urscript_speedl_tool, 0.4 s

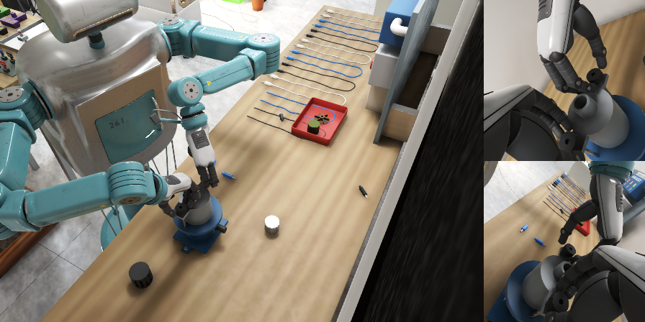R -174 745 547, 0 100 0, 67 0 74, 30, tips 15 25 124, 21 69 125, 4 69 125. L -121 746 640, 0 100 1, -44 -1 90, 30, tips 16 -24 124, 21 -69 125, 4 -69 126. Camera 920, -2 73 68, 100 3 0

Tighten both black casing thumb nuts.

speedl(in_tool([-0.003, -0.003, 0.000, -0.02, 0.00, -1.96]), a=5) # right
rq_move(209) # right
set_thumb([0.000, 0.012, 0.000]) # right
set_index([0.001, -0.013, 0.000]) # right
set_middle([0.000, -0.002, 0.002]) # right
speedl(in_tool([0.001, -0.005, -0.001, 0.00, 0.01, -1.95]), a=5) # left
rq_move(215) # left
set_thumb([-0.002, -0.011, 0.000]) # left
set_index([0.000, 0.013, 0.000]) # left
set_middle([0.000, 0.018, 0.000]) # left
